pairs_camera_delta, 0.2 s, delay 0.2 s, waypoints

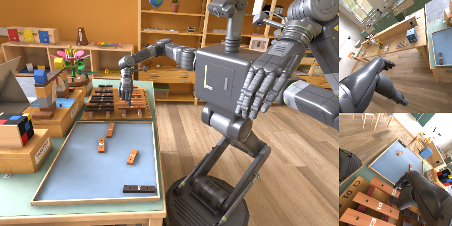R -219 -55 1195, -7 90 44, 13 44 -89, 10, tips 15 29 124, 16 64 126, 7 44 67, -10 41 60, -21 40 55. L 195 -21 488, -7 90 44, 76 -24 60, 96, tips 15 12 123, 21 -106 124, 4 -106 125, -13 -107 122, -28 -104 102. Base. Camera 586, 7 -90 -44

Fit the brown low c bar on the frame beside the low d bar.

R: position x=+12 y=+10 z=+15 rotation rx=+0.3 ry=-2.0 rz=-1.5 grip=-10 thumb thumb_x=+0 thumb_y=+4 thumb_z=+0 index index_x=+1 index_y=-5 index_z=-1 middle middle_x=+0 middle_y=+0 middle_z=+0 ring ring_x=+0 ring_y=+0 ring_z=+0 little little_x=+1 little_y=+0 little_z=+1 | L: position x=+0 y=+0 z=+0 rotation rx=+0.0 ry=+0.0 rz=-0.1 | base forward=+0 left=+0 turn_left=+0.0
